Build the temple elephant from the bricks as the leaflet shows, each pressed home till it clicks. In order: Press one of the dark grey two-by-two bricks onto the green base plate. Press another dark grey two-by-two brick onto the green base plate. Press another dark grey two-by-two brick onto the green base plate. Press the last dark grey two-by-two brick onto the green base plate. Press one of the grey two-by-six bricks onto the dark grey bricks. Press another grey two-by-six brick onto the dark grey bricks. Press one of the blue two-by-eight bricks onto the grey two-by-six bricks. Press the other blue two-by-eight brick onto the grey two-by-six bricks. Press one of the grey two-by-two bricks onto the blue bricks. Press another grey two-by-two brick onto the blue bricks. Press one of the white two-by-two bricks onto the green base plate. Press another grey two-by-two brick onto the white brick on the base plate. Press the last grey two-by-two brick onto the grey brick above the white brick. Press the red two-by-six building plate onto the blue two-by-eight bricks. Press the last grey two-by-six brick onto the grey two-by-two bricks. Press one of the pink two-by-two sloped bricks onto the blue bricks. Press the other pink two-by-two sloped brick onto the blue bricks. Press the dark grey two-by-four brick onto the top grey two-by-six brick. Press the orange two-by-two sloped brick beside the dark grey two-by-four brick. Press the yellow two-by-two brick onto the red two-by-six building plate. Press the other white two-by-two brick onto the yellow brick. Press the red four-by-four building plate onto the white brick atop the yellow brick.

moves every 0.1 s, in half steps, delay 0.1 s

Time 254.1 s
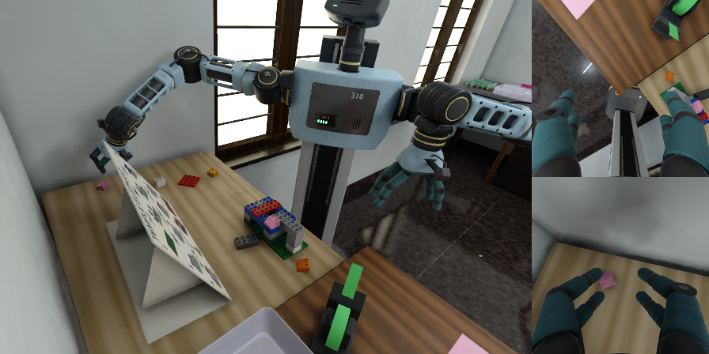C532 R381632468458584535565501576045t519469631i519531631m481530631r481469631e442559510 L587594386500600500400500499112t519566631i519434631m481434631r481566631e657555411

R486464488476588484500
R483468485475588487500
R483472485472586492500
R481474485472586496500
R478478484471586501500
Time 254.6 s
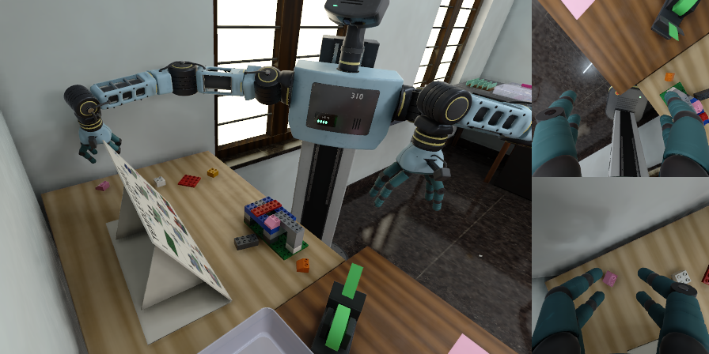C532 R379624465494594534598500518045t519469631i519531631m481530631r481469631e440567497 L587594386500600500400500499112t519566631i519434631m481434631r481566631e657555411

R477484482472588505500
R479498481473588508500
R479510481475586512500
R483524486476586516500
R487532492477586520500
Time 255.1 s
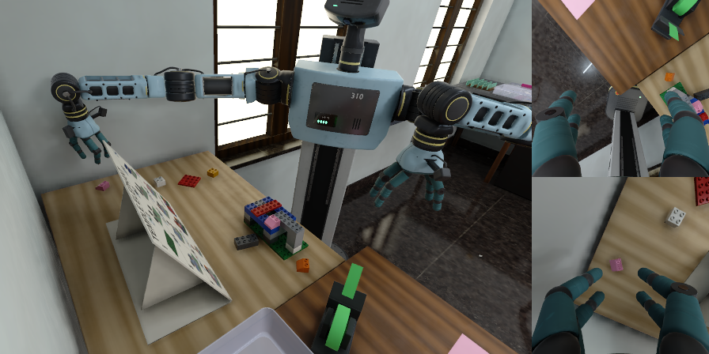C532 R374622461506599514591500459045t519469631i519531631m481530631r481469631e440570485 L587594386500600500400500499112t519566631i519434631m481434631r481566631e657555411

R492536496479588521500
R499540496480586523500
R503546497483586526500
R506552498487582525500
R506552500492568521500
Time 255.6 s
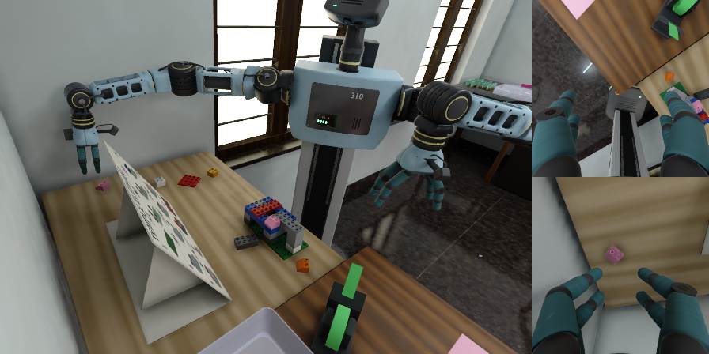C532 R371631458491600497540501408045t519469631i519531631m481530631r481469631e440566500 L587594386500600501400500499112t519566631i519434631m481434631r481566631e657555411

R507546502494550514500
R505536503497530509500
R503528503
R503516501
hold
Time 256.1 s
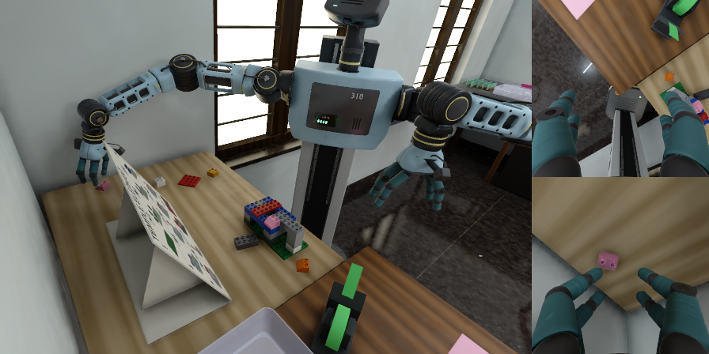C532 R371641458479598499505500400045t519469631i519531631m481530631r481469631e441564503 L587594386500600501400500499112t519566631i519434631m481434631r481566631e657555411

hold
hold
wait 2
R497490509500508500500
R493482517500518500500
R486474528500530500500
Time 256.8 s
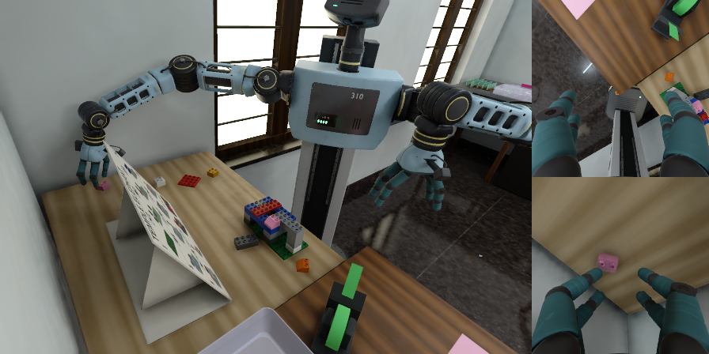C532 R371642458479598499505500400045t519469631i519531631m481530631r481469631e440564502 L587594386500600501400500499112t519566631i519434631m481434631r481566631e657555411

R484476530500536500500
R486492528500532500500
R491510518501524502500
R497520509501514502500
R499520504
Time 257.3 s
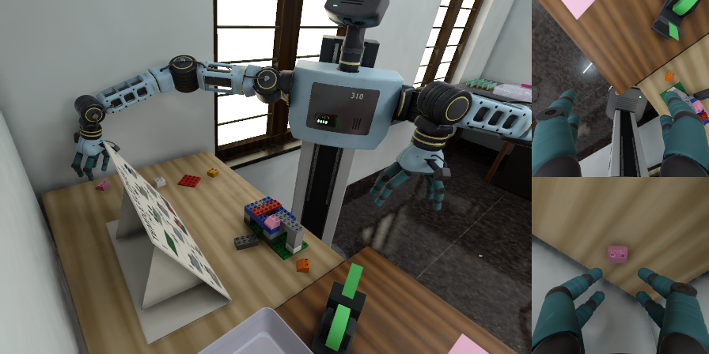C532 R368640463480598504482500402045t519469631i519531631m481530631r481469631e440565502 L587594386500600501400500499112t519566631i519434631m481434631r481566631e657555411

R503514503
hold
R503500501
hold
hold
R504502501t500501500i500499500m500499500r500502500
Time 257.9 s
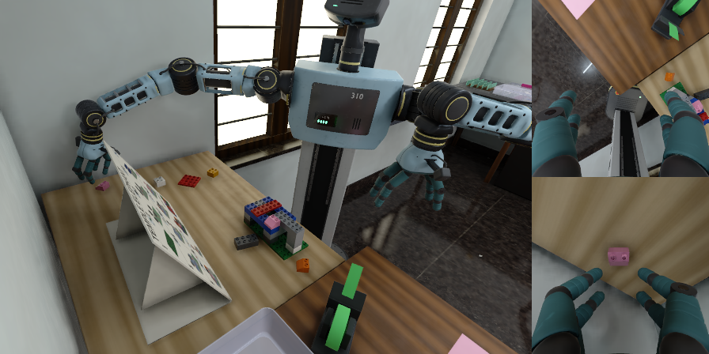C532 R367643464479598505479500402045t519469631i519531631m481530631r481469631e440566501 L587594386500600501400500499112t519566631i519434631m481434631r481566631e657555411

R507510502t500505499i500492499m500492499r500508498
R507518502t500501500i500499500m500499500r500502500
R507524502t500507499i500490498m500491498r500510498
R505528503t500499500i500502500m500502500r500498500
R503526503t500499500
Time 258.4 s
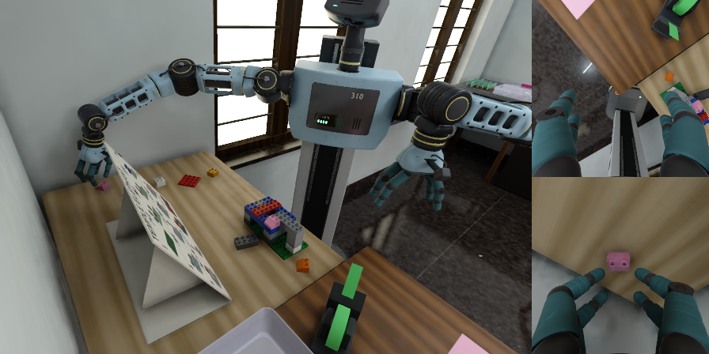C532 R368646464479598505479500402038t519472631i519526631m481526630r481474631e440567501 L587594386500600501400500499112t519566631i519434631m481434631r481566631e657555411

R503520501m500504501r500495501
R503514501498500501500
hold
hold
hold
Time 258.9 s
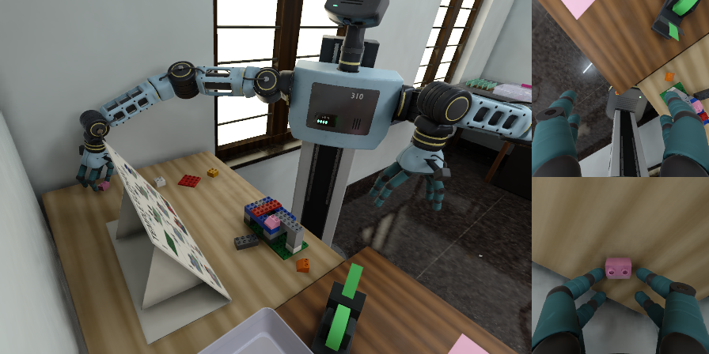C532 R368650464479598504479500402040t519472631i519528631m481528631r481472631e440569500 L587594386500600501400500499112t519566631i519434631m481434631r481566631e657555411

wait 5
Rt500511500i500489500m500488500r500512500
hold
Rt500512500i500488500m500488500r500513500
Rt500503499i500494498m500495498r500506498
Rt500512495i500479492m500484493r500517492
Rt500521489i500466482m500473484r500527483
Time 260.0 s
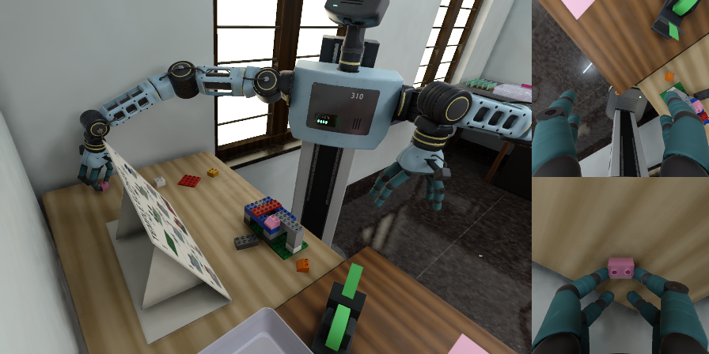C532 R368650464479598504479500402027t519479632i519523632m481517631r481483631e440569500 L587594386500600501400500499112t519566631i519434631m481434631r481566631e657555411

Rt500524488i500464480m500473483r500527483
Rt500526488i500461479m500479487r500521487
Rt500525489r500520488
Ri500462479
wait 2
R503476503
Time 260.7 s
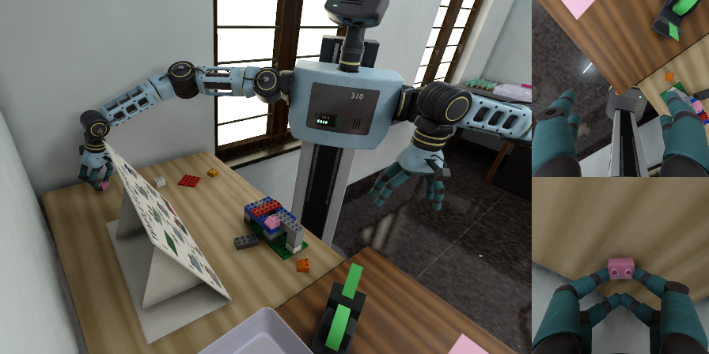C532 R368651464479598504479500402025t519481630i519522631m481506626r481495626e440569500 L587594386500600501400500499112t519566631i519434631m481434631r481566631e657555411

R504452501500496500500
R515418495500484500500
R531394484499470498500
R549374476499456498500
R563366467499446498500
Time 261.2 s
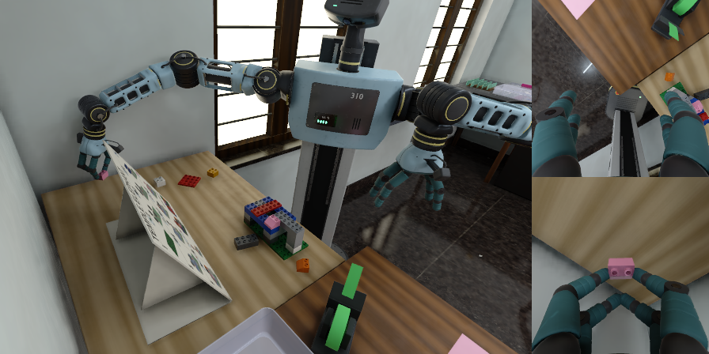C532 R370639463479598502487500401025t519481630i519522631m481506626r481495626e441561504 L587594386500600501400500499112t519566631i519434631m481434631r481566631e657555411

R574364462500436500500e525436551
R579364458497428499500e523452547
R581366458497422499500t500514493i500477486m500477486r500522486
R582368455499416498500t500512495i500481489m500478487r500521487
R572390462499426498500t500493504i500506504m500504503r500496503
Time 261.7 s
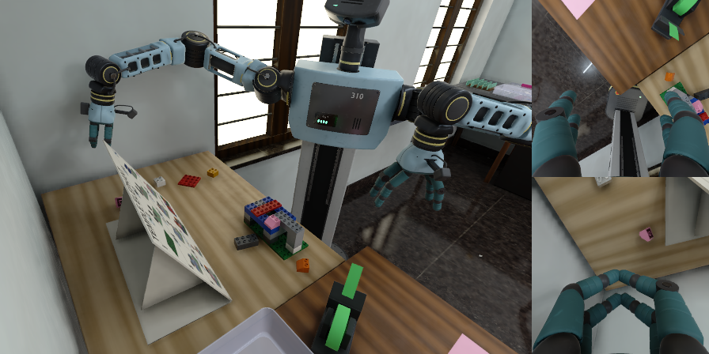C532 R387607452481598491540499408000t519494625i519504625m481505626r481495626e446547515 L587594386500600501400500499112t519566631i519434631m481434631r481566631e657555411

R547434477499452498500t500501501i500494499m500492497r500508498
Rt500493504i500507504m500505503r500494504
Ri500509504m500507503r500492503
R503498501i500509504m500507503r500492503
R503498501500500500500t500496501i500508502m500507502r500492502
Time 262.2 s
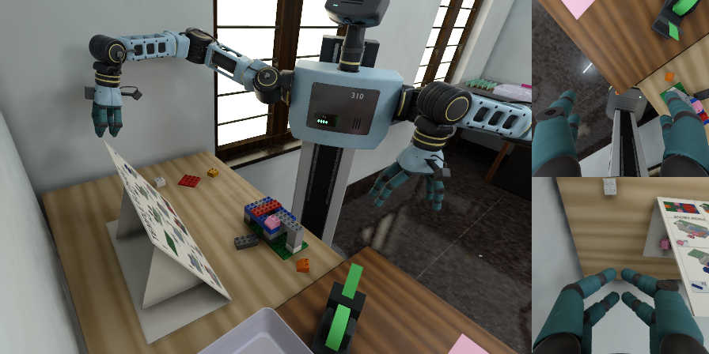C532 R394596448485598486563499423004t519488630i519508629m481509629r481491629e448545518 L587594386500600501400500499112t519566631i519434631m481434631r481566631e657555411

R507506502503508497500t500485501i500517501m500517501r500483501
R511518501508520491500t500485500i500516500m500516500r500484500
R518536498513538481500m500513500r500488500
R524554497518556469500i500506500
R530568497519568460500
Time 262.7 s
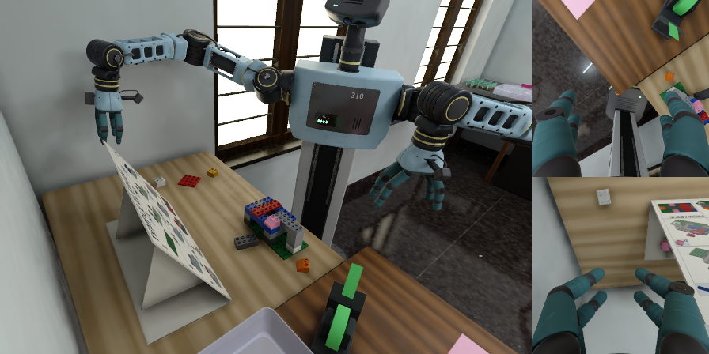C532 R396600448491599493551499414040t519471631i519528631m481528631r481472631e447546515 L587594386500600500400500499112t519566631i519434631m481434631r481566631e657555411

R533576498518576452500
R535580499513578450500
R536582501506580448500
R536582501500580448500
R536582501494580447500
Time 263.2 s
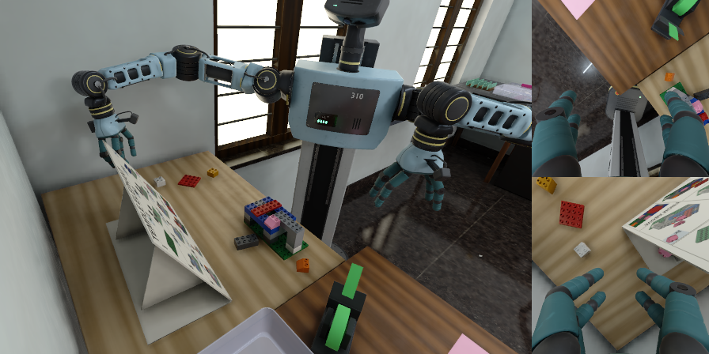C532 R404618447527596497494499400042t519471631i519529631m481529631r481471631e442556505 L587594386500600501400500499112t519566631i519434631m481434631r481566631e657555411

R537578503486578450500
R535576504482576455500
R527562506482566464500
R521548506483550474500
R514530504489532485500
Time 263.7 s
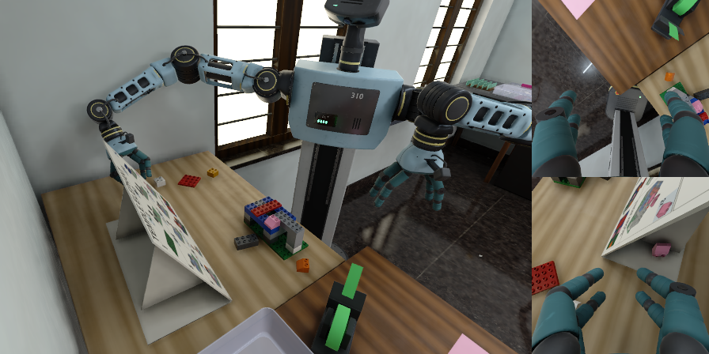C532 R412634446549581466442501419042t519471631i519529631m481530631r481471631e441558506 L587594386500600501400500499112t519566631i519434631m481434631r481566631e657555411

hold
hold
hold
hold
B501498501
B505489506
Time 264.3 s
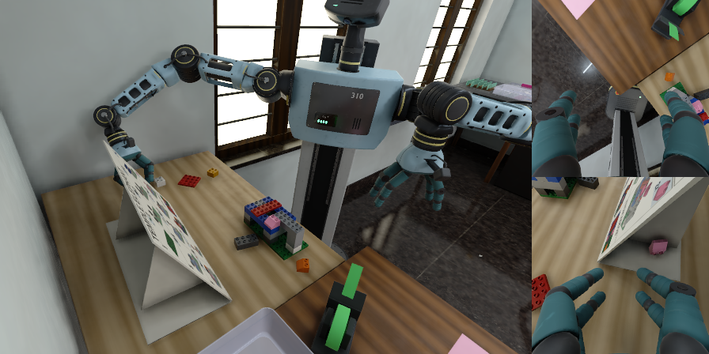C532 R413637446548577458434501425042t519471631i519529631m481530631r481471631e442557507 L587594386500600501400500499112t519566631i519434631m481434631r481566631e657555411

B512475515
R496504499499500498500 B519463522
B522457525
B521459524
B517467520
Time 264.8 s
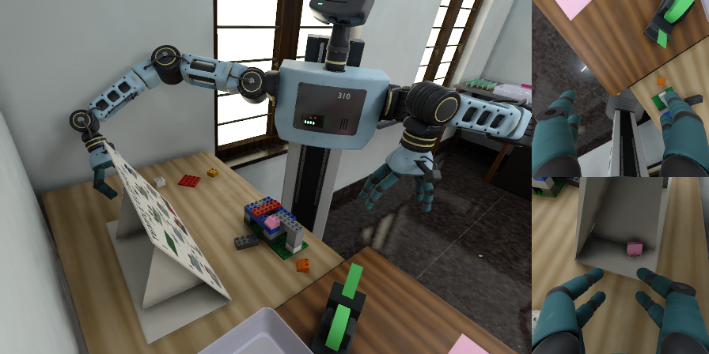C532 R403636435550577460438500422042t519471631i519529631m481530631r481471631e426558495 L580594383500600500400500494112t519566631i519434631m481434631r481566631e646555412

B510481512
hold
hold
hold
hold
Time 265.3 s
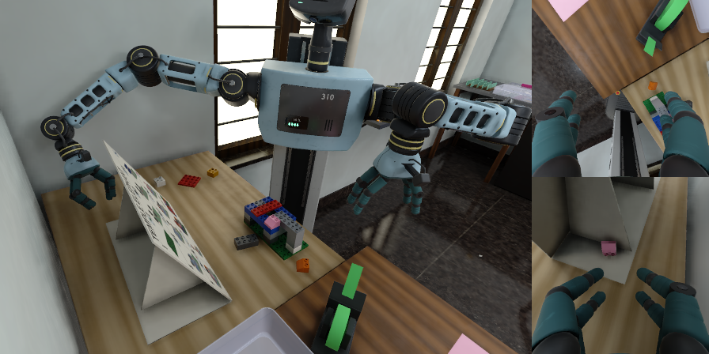C532 R394636423552577463442500419042t519471631i519529631m481530631r481471631e416557487 L573594380500600500401500489112t519566631i519434631m481434631r481566631e641555413

hold
hold
hold
hold
R511504501493500492500
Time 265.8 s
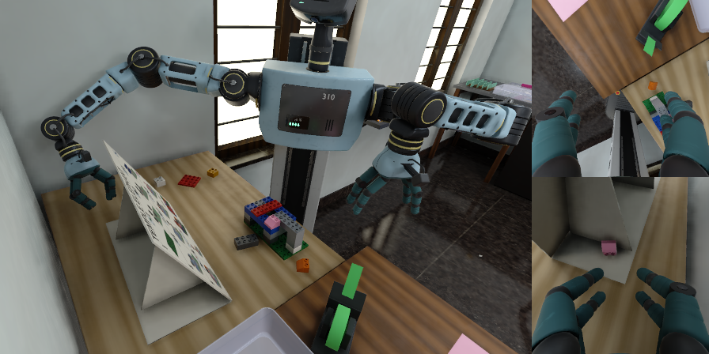C532 R393637423553576463442501419042t519471631i519529631m481530631r481471631e416558486 L572594380500600501401500489112t519566631i519434631m481434631r481566631e640555412

R520512496486500481500
R534524494476500466500
R546530492468500453500
R554536491462500447500
R555536489460500448500
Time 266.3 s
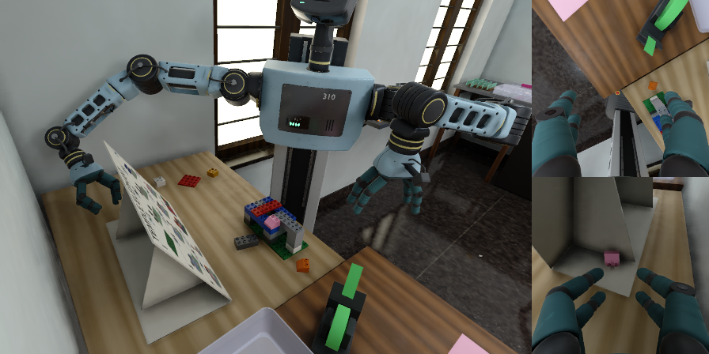C532 R398640422565561454442501419042t519471631i519529631m481530631r481471631e415564483 L572594380500600501401500489112t519566631i519434631m481434631r481566631e640555412

R548532491467502456500
R538524494475502466500
R529516497482500476500
R520510498488500483500
hold
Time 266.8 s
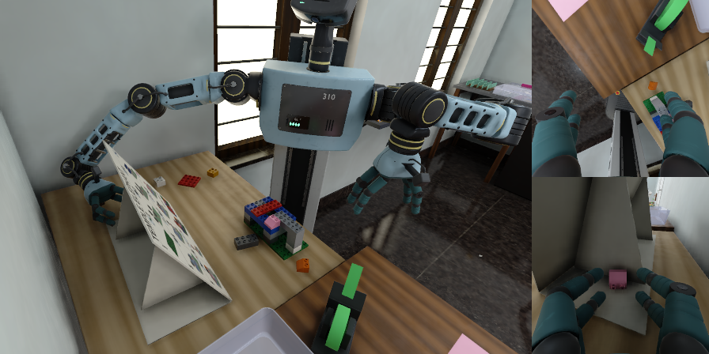C532 R408646419578526443441500419042t519471631i519529631m481530631r481471631e417582476 L572594380500600501401500489112t519566631i519434631m481434631r481566631e640555412

hold
hold
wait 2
Ri500492501
Ri500494502
Ri500493501
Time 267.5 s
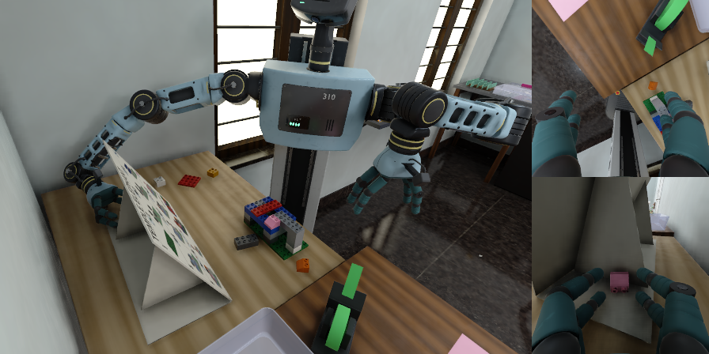C532 R409647419579521443441500419041t519471631i519528631m481530631r481471631e418585475 L572594380500600501401500489112t519566631i519434631m481434631r481566631e640555412

Ri500492500
Ri500490499
Ri500490499
Ri500491499
hold
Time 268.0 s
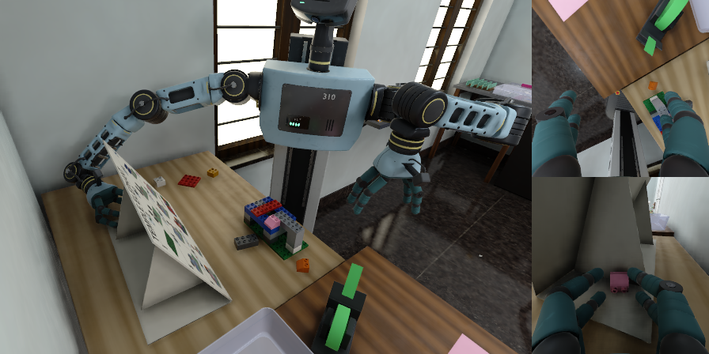C532 R409647419579521443441500419028t519471631i519515632m481530631r481471631e418585475 L572594380500600501401500489112t519566631i519434631m481434631r481566631e640555412

hold
R508500499
R515502495
R522502489498500501500
R525502488
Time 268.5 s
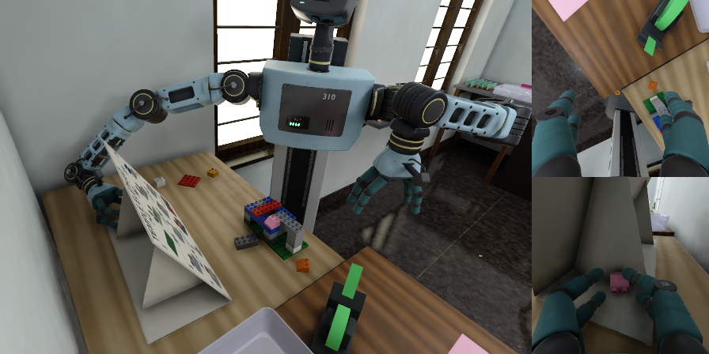C532 R410647418579521443441500419023t519471631i519510631m481530631r481471631e418584475 L572594380500600501401500489112t519566631i519434631m481434631r481566631e640555412

R525502488
R522502489
R517502493
R511500494
hold
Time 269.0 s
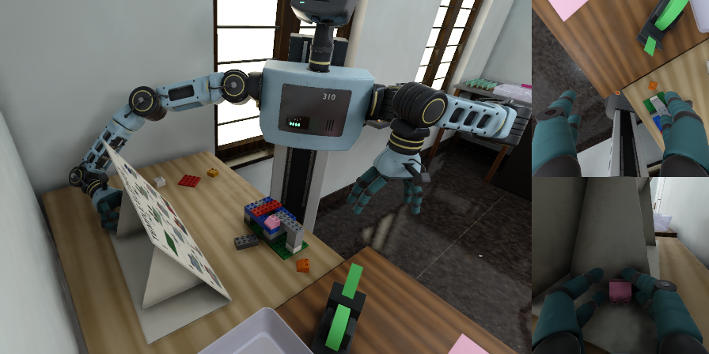C532 R415648415579521443442499419023t519471631i519510631m481530631r481471631e417583475 L572594380500600501401500489112t519566631i519434631m481434631r481566631e640555412

R504498501
hold
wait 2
Rm500493501r500508501
Rm500486497r500514497
Rm500486497r500514497
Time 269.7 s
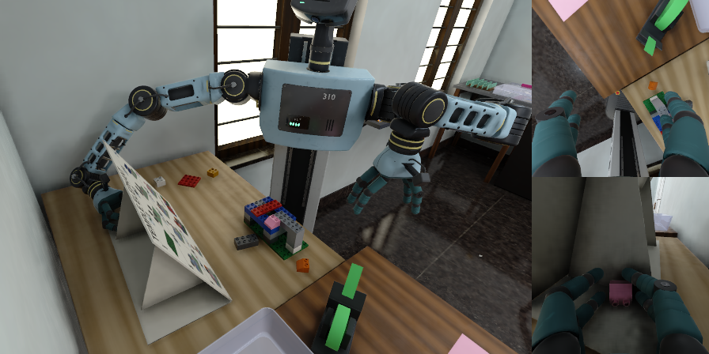C532 R415648415579521443442499419023t519471631i519510631m481529631r481472631e417582476 L572594380500600501401500489112t519566631i519434631m481434631r481566631e640555412

Rm500486496r500514496
Rm500486496r500514496
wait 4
R488490510
R476480518
R465474528504502505500
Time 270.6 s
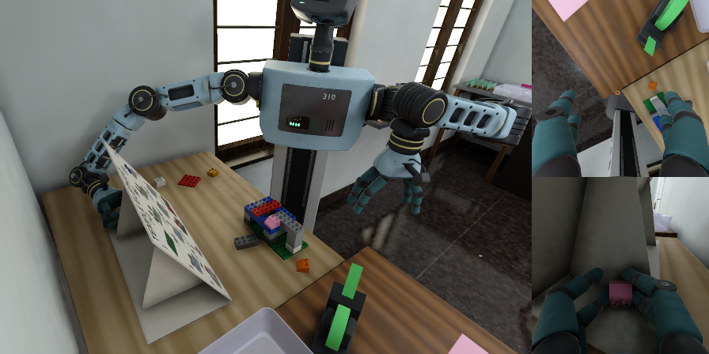C532 R415648415579521443442499419023t519471631i519510631m481522630r481479631e417582476 L572594380500600501401500489112t519566631i519434631m481434631r481566631e640555412

R460472534510504512500
R458472541522506529500
R457470543533510544500
R456466546543512556500
R456462546548512560500
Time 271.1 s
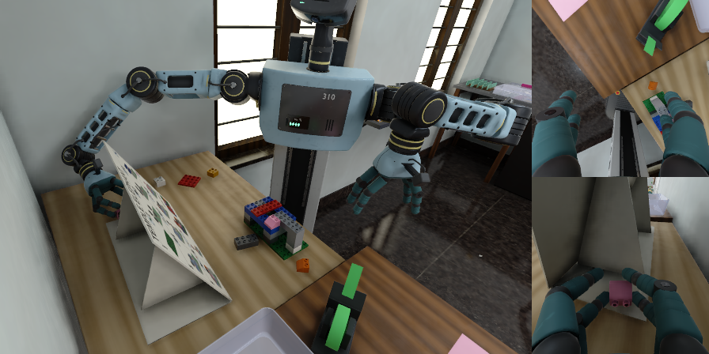C532 R405642423571543444438500422023t519471631i519510631m481522630r481479631e415570481 L572594380500600501401500489112t519566631i519434631m481434631r481566631e640555412

R456460541548510560500
R459460536545506555500
R464464526537504543500
R474472519527502531500
R485482511516500518500
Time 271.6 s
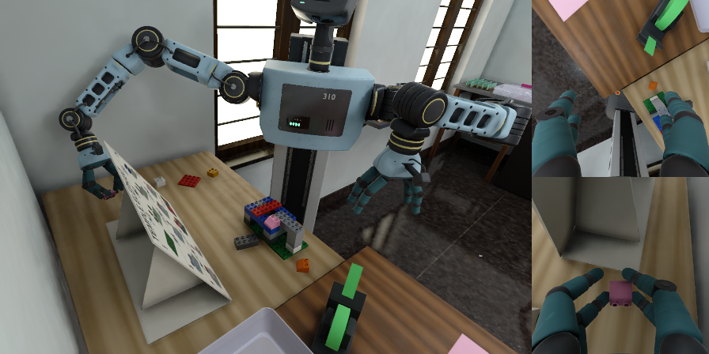C532 R396636431544581461433500426023t519471631i519510631m481522630r481479631e420544489 L572594380500600501401500489112t519566631i519434631m481434631r481566631e640555412

hold
hold
hold
R503498501 B500501499
B497508494
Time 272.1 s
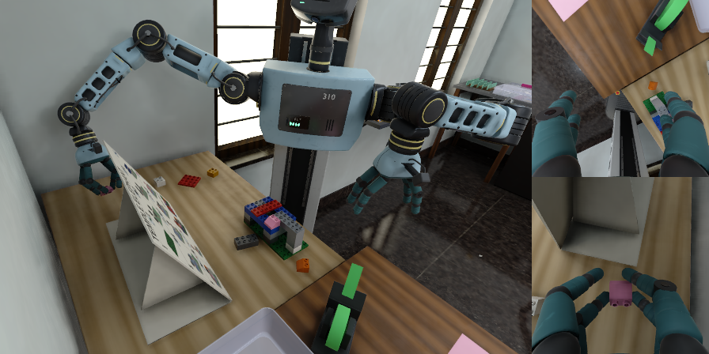C532 R393634433537587467433501426023t519471631i519510631m481522630r481479631e421540488 L572594380500600501401500489112t519566631i519434631m481434631r481566631e640555412

B492522484
B487536473
B483546465
B482550462
B483548464
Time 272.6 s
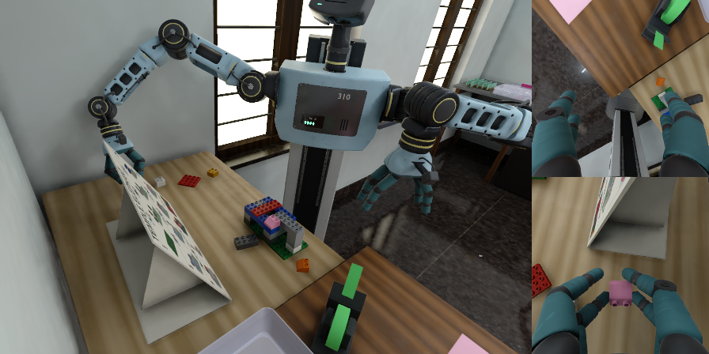C532 R404634448535587464427501431023t519471631i519510631m481522630r481479631e436539502 L579594382500600500400500497112t519566631i519434631m481434631r481566631e649555409

B486541470
B490528479
B495513489
hold
hold
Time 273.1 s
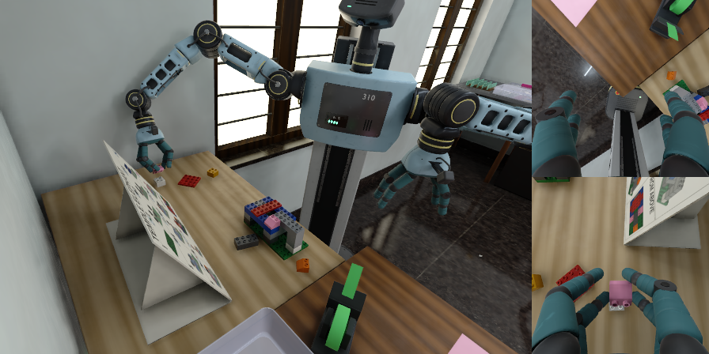C532 R421633467531587461421500439023t519471631i519510631m481522630r481479631e457540516 L588594384500600501400500507112t519566631i519434631m481434631r481566631e659555404

hold
hold
hold
hold
hold
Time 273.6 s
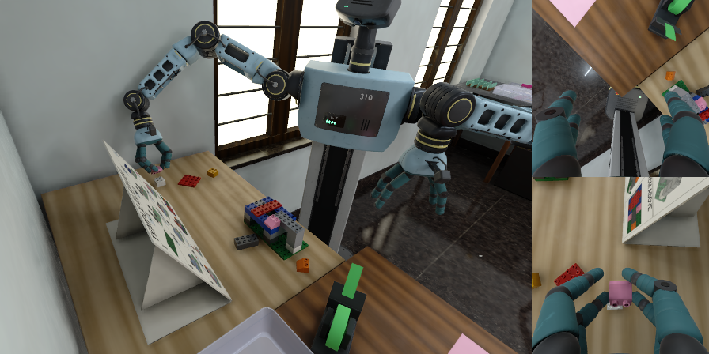C532 R420634467531586461421500439023t519471631i519510631m481522630r481479631e457540516 L587594384500600500400500507112t519566631i519434631m481434631r481566631e659555404

hold
R500484500501488502500
R499466498501474502500
R494444494503454503500
R487432485504436505500
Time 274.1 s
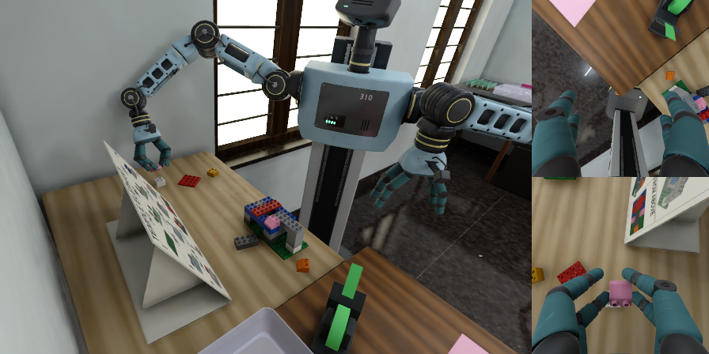C532 R419631466534587464427500431023t519471631i519510631m481522630r481479631e457539516 L587594384500600500400500507112t519566631i519434631m481434631r481566631e659555404

R478430476504420507500
R471434467504410507500
R473446460502410508500
R482460457502412508500
R509474462501412508500
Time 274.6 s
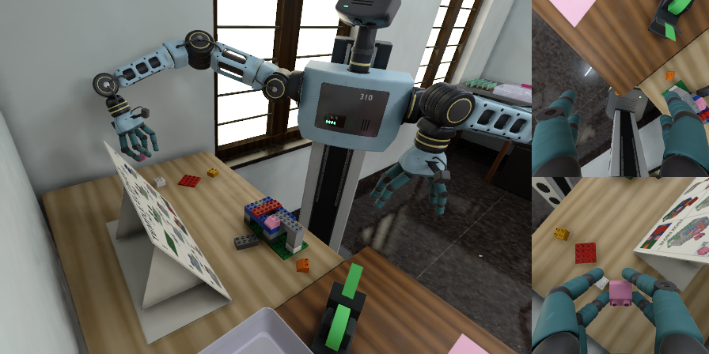C532 R414617460543590492482500402023t519471631i519510631m481522630r481479631e452546508 L587594384500600500400500507112t519566631i519434631m481434631r481566631e659555404

R535484464498410507500
R555492468496408508500
R562496472496408508500
R562498478494406508500
R561500481494406506500
